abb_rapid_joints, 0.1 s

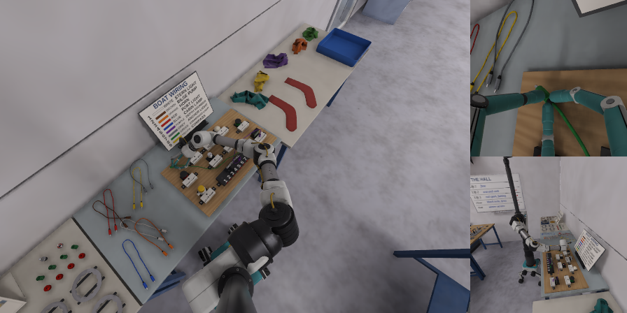R joints 55 36 -73 64 -71 48 -68, 659 -31 29, 20 68 -71, -20 -68 -71, 7, tips 0 -12 199, 8 4 199, -8 4 198. Torso joints 452. Base. Camera 32 -46 1106, 38 -27 -89, -59 -81 0
MoveAbsJ [54.8,35.9,-72.7,64.2,-70.9,47.9,-68.3], vmax, fine, tool0;
g_MoveTo 7.1;
Set_thumb [0.0,-12.3,198.9];
Set_index [7.9,3.6,198.9];
Set_middle [-8.1,3.6,198.4];
Set_torso [451.9];
Set_base [0.0,0.0,0.0];

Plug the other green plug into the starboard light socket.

MoveAbsJ [55.3,36.1,-72.8,64.8,-71.0,48.2,-67.6], vmax, fine, tool0;
g_MoveTo 0.0;
Set_thumb [0.0,-12.6,199.3];
Set_index [2.2,2.2,196.7];
Set_middle [-1.4,2.8,196.3];
Set_base [-0.1,-0.1,0.0];
